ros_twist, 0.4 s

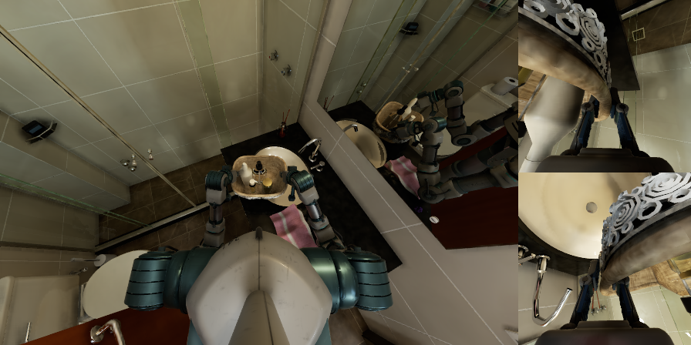R 448 -128 1021, 57 16 -81, -10 99 13, 18. L 451 117 1023, 56 -17 -81, 9 98 -15, 14. Base. Head 0 62. Camera 53 -4 1782, 47 0 -88, 0 -100 0

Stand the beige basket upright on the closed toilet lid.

right_twist: {linear: {x: 0.000, y: 0.001, z: 0.000}, angular: {x: 0.00, y: 0.00, z: 0.00}}
right_gripper: {position: 0.000}
left_twist: {linear: {x: 0.000, y: 0.001, z: 0.000}, angular: {x: 0.00, y: 0.00, z: 0.00}}
left_gripper: {position: 0.000}
cmd_vel: {linear: {x: 0.081, y: 0.108}, angular: {z: 0.625}}
head: {pan: 0.00, tilt: 0.00}
